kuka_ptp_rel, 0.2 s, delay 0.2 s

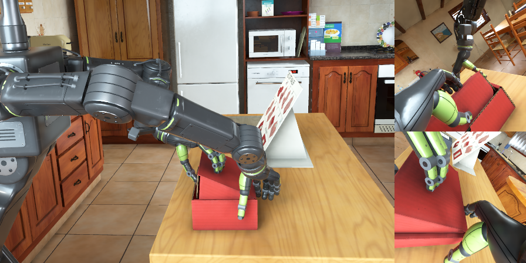R joints 97 29 -130 62 -21 40 118, 597 -150 60, -9 10 -99, 50 86 4, 96, tips 15 -12 123, 21 107 124, 4 106 125, -13 107 122, -28 104 102. L joints 83 21 -107 113 6 -61 95, 491 -77 117, 41 -25 -88, -77 43 -48, 56, tips 15 -10 124, 20 -81 125, 4 -80 126, -13 -81 122, -27 -82 109. Torso joints 472. Base. Camera 478 -1135 518, 0 96 -27, 100 -1 -4

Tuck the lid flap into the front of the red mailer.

R: GRIP(95.4)
L: PTP_REL {A1 2.29, A2 -1.22, A3 -0.35, A4 -1.63, A5 7.16, A6 1.24, A7 -2.20}
L: GRIP(36.1)
L: SET_thumb({thumb_x 0.2, thumb_y -0.9, thumb_z 0.0})
L: SET_index({index_x 1.0, index_y 1.1, index_z -0.3})
